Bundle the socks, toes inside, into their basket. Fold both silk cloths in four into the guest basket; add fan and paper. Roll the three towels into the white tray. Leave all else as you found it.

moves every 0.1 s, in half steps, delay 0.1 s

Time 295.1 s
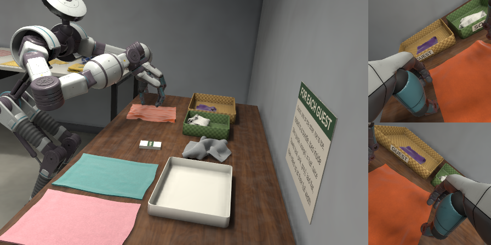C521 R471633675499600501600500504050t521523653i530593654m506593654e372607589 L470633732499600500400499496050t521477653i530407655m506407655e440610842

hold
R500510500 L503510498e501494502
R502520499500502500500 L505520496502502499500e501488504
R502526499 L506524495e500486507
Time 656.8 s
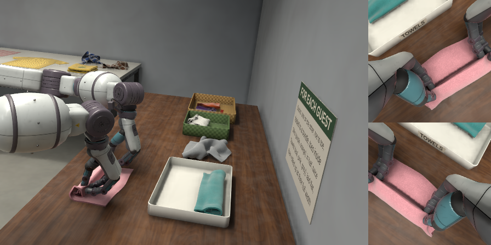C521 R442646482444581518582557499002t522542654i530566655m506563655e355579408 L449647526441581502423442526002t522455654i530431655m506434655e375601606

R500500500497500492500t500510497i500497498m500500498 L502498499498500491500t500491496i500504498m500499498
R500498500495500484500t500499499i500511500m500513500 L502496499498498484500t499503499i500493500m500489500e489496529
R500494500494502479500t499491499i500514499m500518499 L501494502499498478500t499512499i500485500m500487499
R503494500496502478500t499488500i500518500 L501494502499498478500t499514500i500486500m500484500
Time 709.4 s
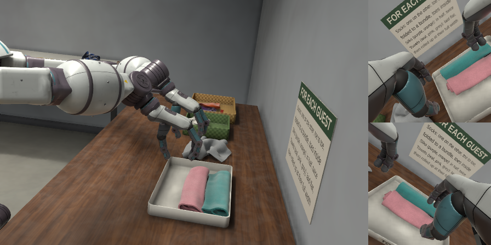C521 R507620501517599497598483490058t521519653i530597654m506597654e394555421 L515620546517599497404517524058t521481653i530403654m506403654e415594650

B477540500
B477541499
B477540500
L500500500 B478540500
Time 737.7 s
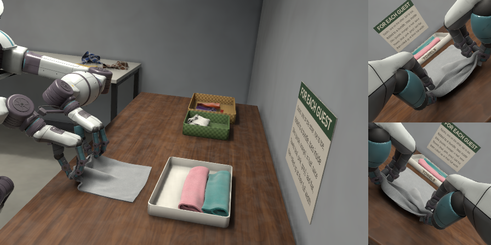C521 R423643496521598496598479500003t521543655i530567655m505565656e301578420 L431644534522598496409522534006t522461654i529433655m506435655e408607660

R479520506501500512500 L478520504503500510500
R485516504502500509500 L484516502503500510500
R487514503502500509500 L487516503501500512500e500502500
R487514503502500509500i500488496 L488514501500500510500
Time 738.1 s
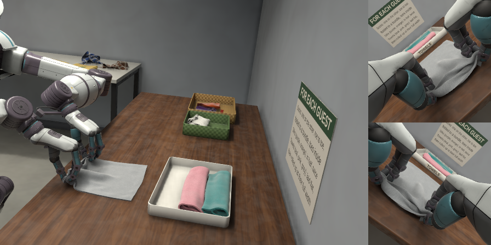C521 R420647497516599497599484499003t521542655i530567655m505565656e301578420 L428648534515599498407515535006t522461654i529433655m506435655e407609660

R491508502500500507500 L491508502
L497502502501500502500
hold
Rt502521493 L502500499
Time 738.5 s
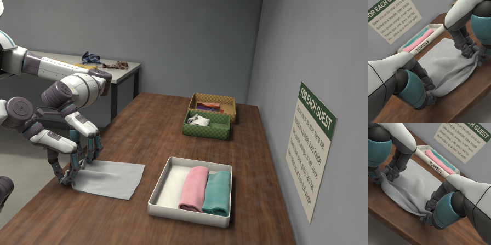C521 R418648497512599498599488499003t521542655i531566655m505565655e301578420 L426649535512599498407512535006t522461654i529433655m506436655e407609660

hold
hold
R502502499m501492497
hold
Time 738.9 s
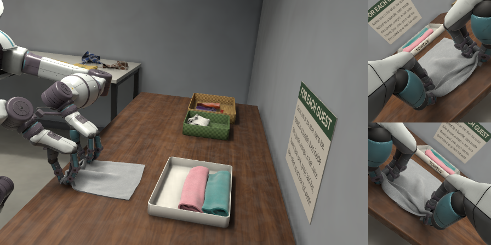C521 R418648497512599498599488499003t521542655i531566655m505565655e301579420 L426649534512599498407512535006t522461654i529433655m506436655e407609660

hold
hold
R500504500501500504500 L500504500501500504500
R500506500503500510500 L500506500500500510500
R502506499503500513500 L500508500503500513500
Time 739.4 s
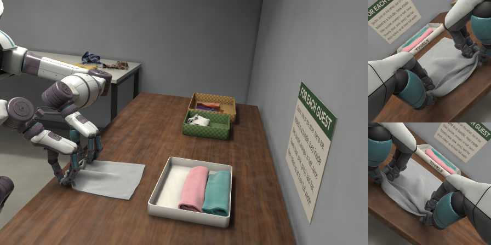C521 R418649497510599498599490499003t521542655i531566655m505564656e302578420 L426649534510599498407510535006t522461654i529433655m506436655e407609660

R502506499501500512500 L503506500503500513500
R502504499500500507500
L500502500
hold
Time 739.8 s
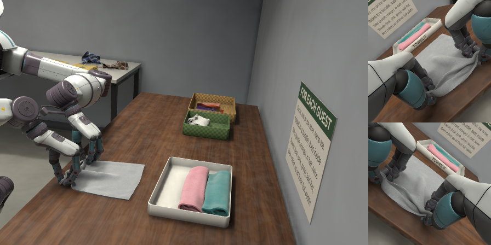C521 R418649497504600499600496499003t521542655i531566655m505564656e304577421 L426650535503600499406503535006t522461654i529433655m506436654e407610659

hold
R497504500 L498502501i500513496
R494504499t501511496i499499498m501502498 L496502501t501491497i501503498m500496499
R493504500501500502500t500493499i499517501m501512499e497494500 L494502502t500507499i501486500m500486500
R493504500t500481499i499528500m501527501 L494502502501500502500t500517499i500476500m500471501
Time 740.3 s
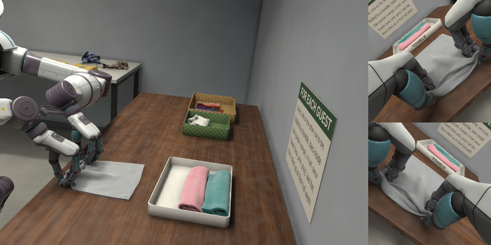C521 R418649497503600499600497499005t521542654i530567655m505566655e304577421 L425650535503600499406503535008t522461653i530432656m506433654e407610659

R496502501t500477499i499526499m500523500 Lt499520500i499475499m500475500
R494502499i500522497m500520498 L496500501500500503500i499477498m500483500
R494502499t500493499i500514497m500517497 L494500502t500506500i499483497m500490499
R493500500500500503500t500499500 L494500502t500501500i500495499m500496500
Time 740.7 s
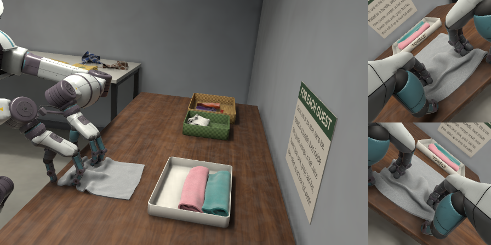C521 R417650497503600500600497499050t521522653i530594654m506590655e303577421 L424651535502600500406502535051t521479653i529407655m506407654e407610659

R494500502i500499501m500503501 L494500502i501502501m500499500
R496500501i500494502m500496502 L494502502t500499500i501506501
R494500499i500493502m500494501 L494502502501500502500t500497500i500500501m500499500
R494500499 L494500502t501492499i500501500m500501500
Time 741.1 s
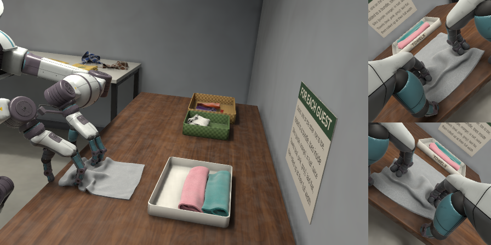C521 R415650497502600500600498499057t521521653i530598654m506598654e302577421 L423651536502600500406502535055t521480653i530404654m506404654e407611660

R494500499i500497500m500498500 L494500502t501488499i500504500m500502500
R494502499501500502500i500498500 L494502502t501488499i500506500m500504500
R494502499 L496502501
R494502499 L496500501500500503500t500497500m500503500e501494502
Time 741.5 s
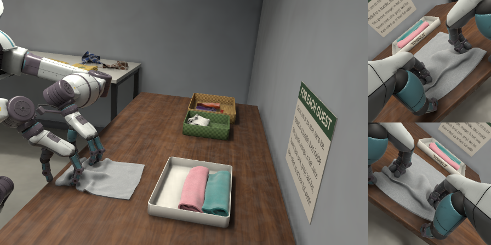C521 R414650497502600500600498499054t521521653i530595655m506595654e302577421 L422651536501600500406501535043t522469652i530406654m506406654e407611660

R493500500500500503500 L494500502t499501500m500503500
R493500500 L494500502t499502501
R494502502 L494502502t499502501
R496502501 Lt500502501
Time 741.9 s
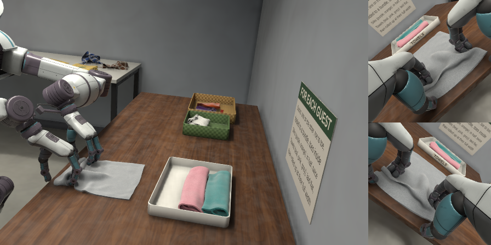C521 R413650497500600500600500499054t521521653i530595655m506595654e301577420 L421651536500600500406500535038t522467652i530408654m506409654e407610660

R496502501 L497500502m500501500
L498500501501500502500
hold
Rm500501500
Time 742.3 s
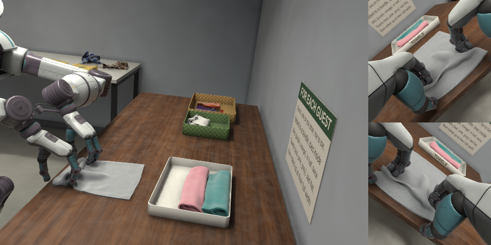C521 R412650497500600500600500499054t521521653i530595655m506595654e300577420 L420651537500600500406500535039t522469653i530408654m506410654e407610660

R502500499 Lt500501500
R504490499
R507478500
R508470501i500501500
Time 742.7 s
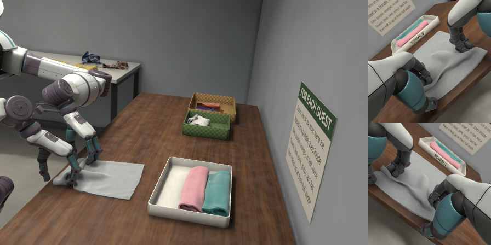C521 R412649497500600500600500499054t521521653i530594655m506596654e301577420 L420651537500600500406500535040t522470653i530408654m506410654e407610660

R510470503i500501500 Li500499500
R515482503500500503500
R521494504m500499500
R525502506500502503500e532488508
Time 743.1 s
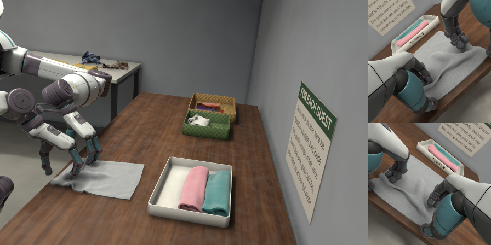C521 R414644497500600500600500499054t521521653i530595655m506596654e302576421 L420651537500600500406500535040t522470653i530408654m506410654e407610660

R525502506502502503500
R525500506
R521504504500502503500
R514510505
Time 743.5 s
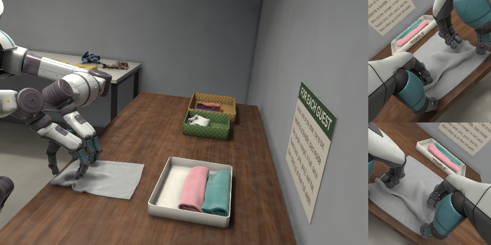C521 R420644499497600501600503498054t521521653i530595655m506595654e309574423 L420651537500600500406500535041t522470653i530408654m506410654e407610660

R507514502
R503518500501502502500
R501518502
R501520502500502500500
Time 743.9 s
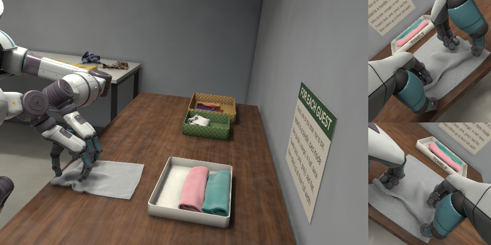C521 R421647499496600501600504497054t521521653i530595655m506595654e311574423 L420651537500600500406500535040t522470653i530408654m506410654e407610660

R501518502
hold
R500504500
Rm500501500
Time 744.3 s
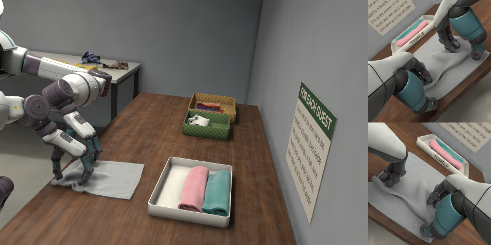C521 R421650499496600501600504496054t521521653i530595655m506595654e312575423 L420651537500600500406500535040t522470653i530408654m506410654e407610660

hold
Rt500498500i500502500m500503500
R500502497t500494500i500506500m500507501 Lt500506501i500496501m500495501
R501502494t500489500i500511500m500512501 Lt500515501i500490501m500487501
R500502493t500485499i500515499m500515500 L503502500t500521500i500485500m500483500
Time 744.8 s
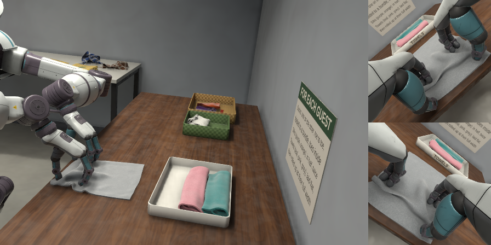C521 R421650499496600501600504496060t521518653i530598655m506598654e312576423 L420651537500600500406500535045t522472654i530406655m506408654e407610660

R500502493t500482499i500517499m500518499 Lt500517499i500487499m500484500
R500502493t500481499i500518499m500519499 L503502500500498500500i500490499m500488500
R500502493t500491500i500514499m500516499 L503502500i500494500m500492500
R500502493t500500501i500501500 Li500499500
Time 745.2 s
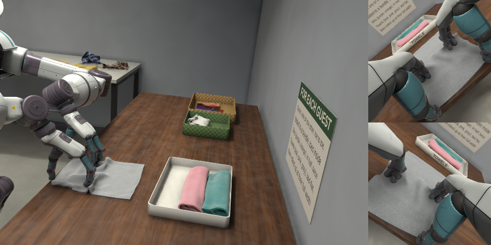C521 R421650498496600501600504496102t521497652i530619654m506619654e311576423 L420651537500600500406500534080t521491653i530391654m506391654e407610660

R500502493t500505501i500495501m500503500 Li500502500
R500502493t500514502i500488502m500493501 L502502499m500499500
R500502493t500502500i500496501m500497501 L504502499m501500500
R500502493m500494501 Lm501501500
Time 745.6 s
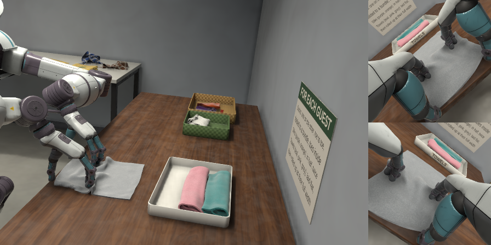C521 R421650496497600501600503496091t521505654i530613655m506621654e309576422 L421651537500600500406500534082t521492653i530391654m506388654e407610660

R500502493t500498500i500500499m500498501 Lm500502500
R500502493t501510500i500493500m500495500
R500502493t501519500i500488500m500493500 L503502500m500502500
R501502494t501515500i500491501 L503502500500498500500m500502501
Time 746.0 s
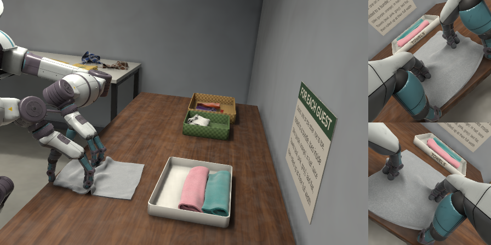C521 R421650495497600501600503496087t522507654i530611655m506618654e308576422 L421651537500600500406500534081t521492653i530391654m506389654e407610660

R501502494i500494500m500493500e496496498 Li500501500m500502501
R500502493t500502499i500495499m500493500e497496500 Lm500502501
R500502493t499499499i500497499e497498500 L503502500
Ri500497500m500495501e500498500
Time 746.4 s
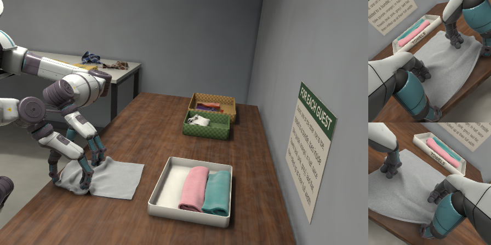C521 R421650493496600501600504496066t522519653i530601654m506609654e307576422 L421651537501600500406501533080t521492653i530392654m506391655e407610660

Rt499500500i500498500m499496500
Rt499500500
L500502500i500499500
Rm500498500 Lm499501500
R500498500t500501500i500499500 L500500500t500497500i500503500m499502500
R502484499t501505500i500496500m500497500 L500484500t500494500i500506500m500505500
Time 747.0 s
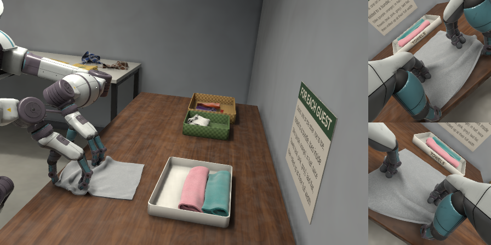C521 R421650493496600501600504496064t521518653i530599654m505605654e307576422 L422651537501600500406501533080t521492653i530392654m506392655e407610660

R506466498 L507466500t500494500m500505500
R526452495t500503500m500498500 L529452498500494500500t500494500i500505500m500505499
R547452492500496500500t500494500i500504500m500497500 L552450498500488500500t500494500i500504500m500502499e509466488
R561468494500496500500 L564466499500486503500t500500501i500501500e507470487
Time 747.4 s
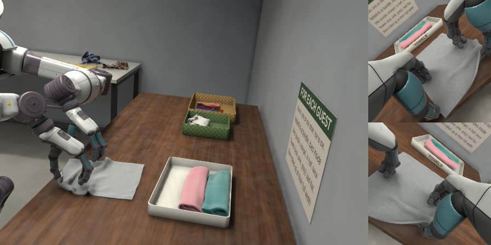C521 R424643493496600501600504496057t522522653i530596654m506602654e310573423 L425644537501600500405500531067t522485653i530398654m506398654e408606659

R544486494 L547486499500490503500t500498500i500502500m500501500
L519498498t500501500i500500501
Li500500501
Li500499500
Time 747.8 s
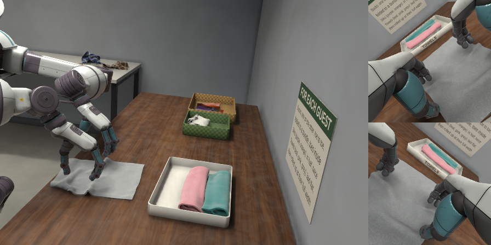C521 R431640492496600501600504498064t521516653i530600654m506600654e313572424 L433641536499600500403499525064t522484653i530400655m506399654e409604657

R498500501 Li500500499
hold
R503500500
R525498496 L526498501500494500500
